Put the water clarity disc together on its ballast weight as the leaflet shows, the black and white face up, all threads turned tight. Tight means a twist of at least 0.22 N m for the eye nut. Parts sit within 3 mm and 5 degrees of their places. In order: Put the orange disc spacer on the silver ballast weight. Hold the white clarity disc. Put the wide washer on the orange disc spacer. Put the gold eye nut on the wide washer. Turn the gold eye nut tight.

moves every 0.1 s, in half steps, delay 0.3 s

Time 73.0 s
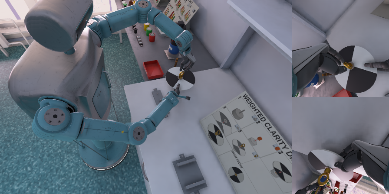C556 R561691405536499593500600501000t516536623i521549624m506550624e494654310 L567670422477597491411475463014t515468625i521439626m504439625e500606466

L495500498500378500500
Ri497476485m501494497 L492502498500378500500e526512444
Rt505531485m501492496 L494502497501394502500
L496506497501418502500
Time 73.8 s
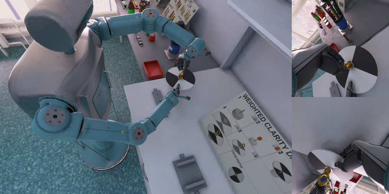C556 R561691405536499593500600501000t516536623i521549624m504550624e494654310 L566670422509597477538476411014t515468625i521439626m504439625e510609447

hold
Rm501493496 L500502500502506499500
Rm502495498 L502514499502528499500
L503526501499554498500e494498522
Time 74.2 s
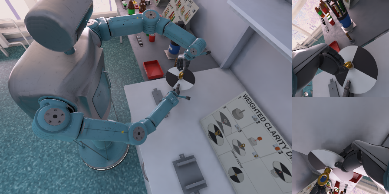C556 R561691405536499593500600501000t515536623i521549624m503550624e494654310 L566670422510597478543476413014t515468625i521439626m504439625e511609446

Rm501492496 L504528503498584501500e485498538
L506518503500608500500e481494547
L507510501500620500500e476492552
Rm500491495 L506504499500622500500i501501499e473492554
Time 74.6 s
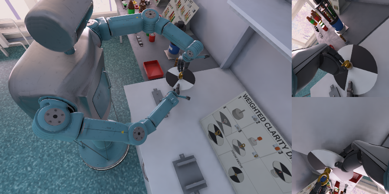C556 R561691405536499593500600501000t515536623i521549624m504551624e494654310 L566674422505597476517476405014t515468625i521439626m504439625e510609448

L506502499500622500500t500499499
L507500496500620500500
Rm502495497 L506500494500620500500e476502539
L504500495500620500500i500501500e477502533
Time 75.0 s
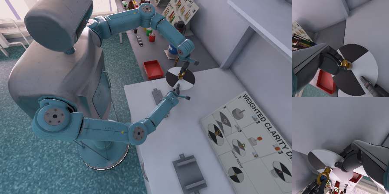C556 R561691405536499593500600501000t515536623i521549624m503550624e494654310 L567676422485597481439476425015t515468625i521438625m504439625e505608458

L502500495500618500500
Rt505531485m501492496 L502500495500614500500t499498500
L502500495501610502500
L500500496501610502500
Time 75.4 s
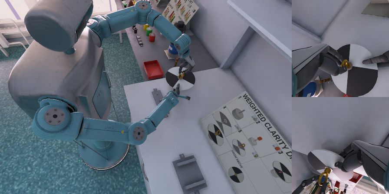C556 R561691405536499593500600501000t515536623i521549624m504551624e494654310 L567676422476597500403476498015t516469624i521438625m504439625e500609467

L499500494500612500500i500501500
L497500495500616500500e523516467
L495500496500618500500t499497499
L495500496501620502500t498497499
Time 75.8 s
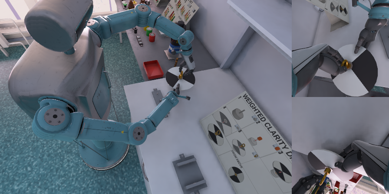C556 R561691405536499593500600501000t515536623i521549624m504550624e494654310 L567676421482597518431475568015t516469625i521438625m504439625e500613467

L499494498500562500500i500502500
L503482501500468500500t498497499
L505472504503402501500i500500499e474470547
L503472505501384502500i500499500e470464549
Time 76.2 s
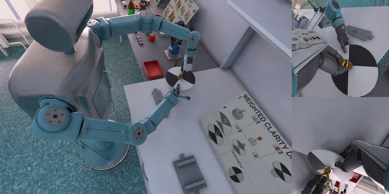C556 R561691405536499593500600501000t515536623i521549624m504550624e494654310 L567676421501597525502475597015t516469625i521439625m504439625e505617459

L502478503500384500500t500501500e475464537
L503488505499384498500t501502500e477470529
L501494506499384498500t501502501e489470513
L498500505497384499500
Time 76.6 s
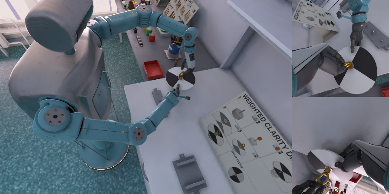C556 R561691405536499593500600501000t515536623i521549624m504550624e494654309 L568671421485597521443474578012t514466624i521439625m504439625e502612465

L500498504497382499500
L498500505500380500500
Rt504531485m501491495 L496500505500378500500e521488468
L495500503500378500500
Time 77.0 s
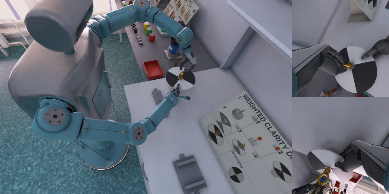C556 R561691405536499593500600501000t515536623i521549624m504550624e494654310 L567670422475597503404475510014t515468625i521439626m504439625e499606468

L495500503500378500500e526492453
L494502501500378500500
L493500499500378500500
L494502497500378500500e526512444
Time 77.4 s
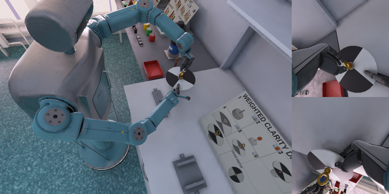C556 R561691405536499593500600501000t515536623i521549624m504550624e494654310 L567669422482597483430475433014t515468625i521439626m504439625e502604463

L495502496500388500500
L495504496500410500500
L497510499501448502500
L501522502501502502500
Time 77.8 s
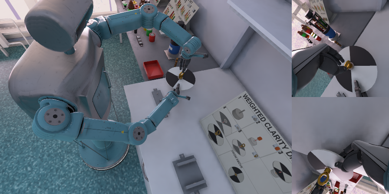C556 R561691405536499593500600501000t515536623i521549624m504550624e494654310 L566669422503597475508475403014t515468625i521439626m504439625e508605452

L504530503500552500500e495500516
L504528503500590500500
L505518502500612500500
L507508501500620500500
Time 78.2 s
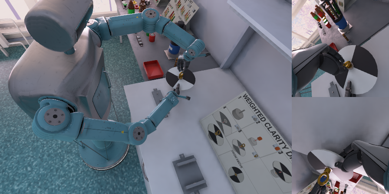C556 R561691405536499593500600501000t515536623i521549624m504550624e494654310 L566673421507597477529476407014t515468625i521439626m504439625e510608447

L507502501500622500500e473490554
L506500499500622500500
L504500495500622500500t500498499
L504500495500622500500i500501499e473504542
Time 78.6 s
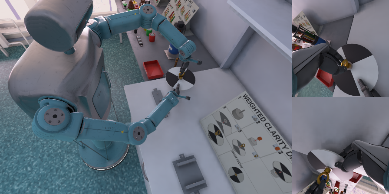C556 R561691405536499593500600501000t515536623i521549624m504550624e494654310 L567676422488597479454476415015t515469625i521438626m504439625e507608456

L504500495498620501500t499498499
L503500494498614501500
L502500495500612500500i500502500
L499500494500612500500e502516499
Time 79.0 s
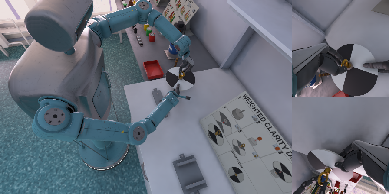C556 R561691405536499593500600501000t515536623i521549624m504550624e494654310 L567676422476597496405475482015t516468624i521438625m504439625e501607465

L499500494500612500500
L499500494500612500500
L497500495500616500500t499497499
L495500496502618499500i500502499
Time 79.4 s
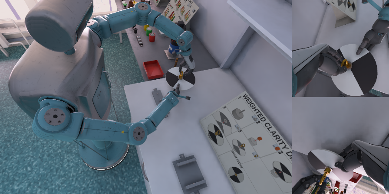C556 R561691405536499593500600501000t515536623i521549624m504550624e494654309 L567676421480597515422475557015t515468624i521438626m504439625e500611468

L495500496502614499500e531510444
L499492498500544500500t499497500
L503480501501452502500i500502500
L505472504503396501500t499496500e474470547
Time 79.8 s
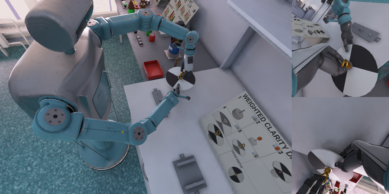C556 R561691405536499593500600501000t515536623i521549624m504550624e494654309 L567676421498597525489475596015t515469624i521439625m504439625e504616461

L503472505500384500500i500500501e470462549
L503480505499386498500t500501500i500499500
L501490506499388498500t501502500
L501494506499386498500i500499500
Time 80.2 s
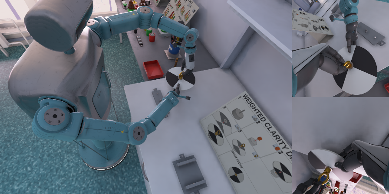C556 R561691405536499593500600501000t515536623i521549624m504550624e494653310 L568672421489597523457474587011t514466624i521440625m504439625e503613462

L500498504497384499500e499472498
L500500504497384499500
L498500505500382500500
L497500506500378500500
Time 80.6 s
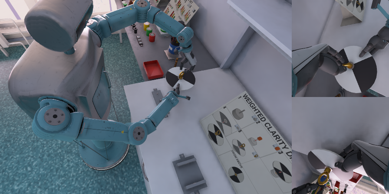C556 R561691405536499593500600501000t515536623i521549624m504550624e494654310 L567670422477597508407475528013t515467624i521439625m504439625e499607468

L496500505500376500500e523490460
L495500503500378500500
L496500500500378500500e529496445
L495502498500378500500
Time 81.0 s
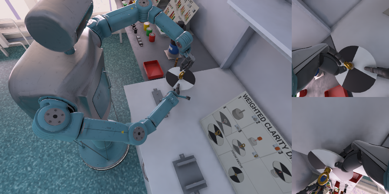C556 R561691405536499593500600501000t515536623i521549624m504550624e494654310 L567670422479597487419475447014t515467624i521439626m504439625e501603464

L494500497500378500500
L494502497500390500500
L495506498500412500500
L496506497500442500500e510506474
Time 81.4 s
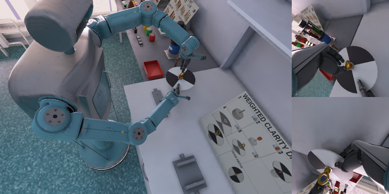C556 R561691405536499593500600501000t515536623i521549624m504550624e494654310 L566670422498597475489475404014t515467624i521439626m504439625e507603454

L499504498500474500500
hold
hold
L504514503501524502500
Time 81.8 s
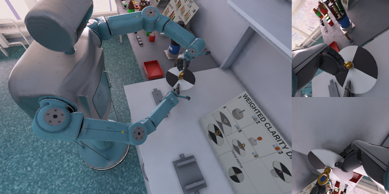C556 R561691405536499593500600501000t515536623i521549624m504550624e494654310 L566670421511597478542475413014t515467624i521439626m504439625e510606446

L506528503499552503500
L506530503498584501500
L505522502500608500500e481496547
L505512502500620500500e476488552
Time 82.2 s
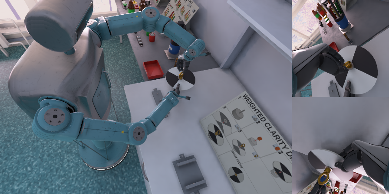C556 R561691405536499593500600501000t515536623i521549624m504550624e494654310 L566672421508597477532476408014t515467624i521439626m504439625e510606446

L507504501500622500500e475490553
L508502498498620501500t499499500
L505502497498620501500e471500551
L504500495497622499500
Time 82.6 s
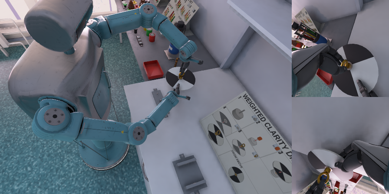C556 R561691405536499593500600501000t515536623i521549624m504550624e494653310 L567676422489597478459475412015t516469625i521438626m504439625e507606454

L504500495499622498500t498498499
L504500495500616500500i501502499e484514525
L502500495500612500500t498498499
L502500495500610500500t498497499
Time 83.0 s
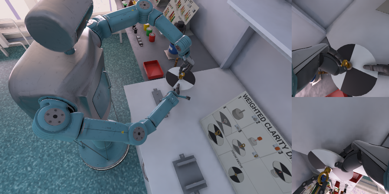C556 R561691405536499593500600501000t515536623i521549624m504550624e494654309 L567676422475597494406475476016t516469625i521438626m504439625e502606464

L500500496500612500500
L500500496500614500500i500502499e515522478
L498500497498614501500
L497500495500616500500t497497499
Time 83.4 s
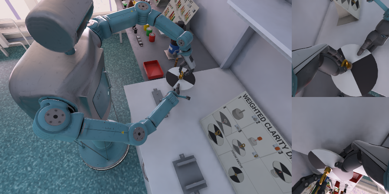C556 R561691405536499593500600501000t515536623i521549624m504550624e494654309 L568676421478597514418475551015t516469624i522438625m504439625e500610467

L495502496500620500500i499502500
L496494497500570500500
L503484501501478502500t497496499i499503500e494482510
L505474504503408501500e477466545
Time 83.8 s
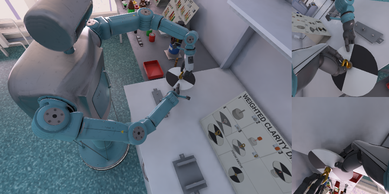C556 R561691405536499593500600501000t515536623i521549624m504550624e494653310 L568676421496597524483475595015t516469624i522438625m504439625e504615461

L503472505501386502500e472462548
L503478505500386500500t501501500i500499500
L503486505500386500500t502502501
L500494504500388500500i501498500
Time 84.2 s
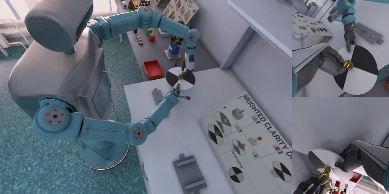C556 R561691405536499593500600501000t515536623i521549624m504550624e494654309 L568673421490597524462474589011t513466624i521441625m504439625e504613461

L501498506499386498500
L500500504499384498500e502472492
L498500505500380500500
L497500504500378500500
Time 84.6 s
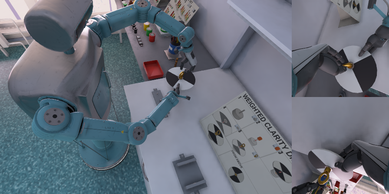C556 R561691405536499593500600501000t515536623i521549624m504550624e494653310 L568670422476597509409474533013t515467624i521439625m504439625e499606467

L497500504500378500500e523488460
L496500505500378500500
L495500503500378500500
L493502499500378500500e529506445
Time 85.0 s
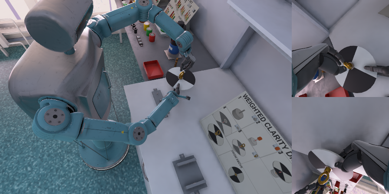C556 R561691405536499593500600501000t515536623i521549624m504550624e494654310 L567670422478597488416475453013t515467624i521439625m504439625e501602464

L494502497500378500500
L494502497501384502500
L496504497501406502500e519512453
L498506497501432502500
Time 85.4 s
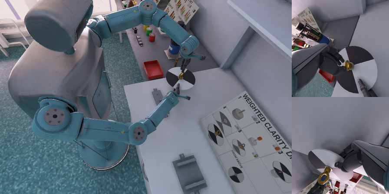C556 R561691405536499593500600501000t515536623i521549624m504550624e494653310 L567670422496597475483475405013t515467624i521439625m504439625e507602454

L499504498502464499500
hold
L500500500500500500500
hold
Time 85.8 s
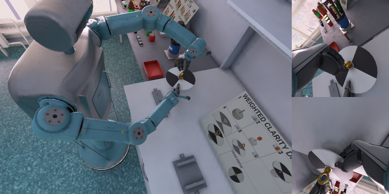C556 R561691405536499593500600501000t515536623i521549624m504550624e494653310 L566670421510597478542475412013t515467624i521439625m504439625e510604445

hold
L503510501500514500500
L504524500500536500500
L505532502500566500500
L506532503497596499500
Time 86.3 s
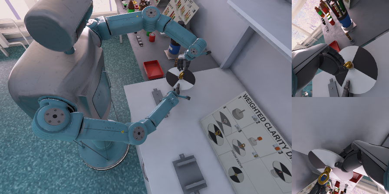C556 R561691405536499593500600501000t515536623i521549624m504550624e494653310 L566671421511597478543476413013t515467624i521439625m504439625e511605444

L506522503497612499500e482492549
L507510501499618498500e476486552
L508502498500618500500e474490551
L507502496500618500500i499502500e474498549
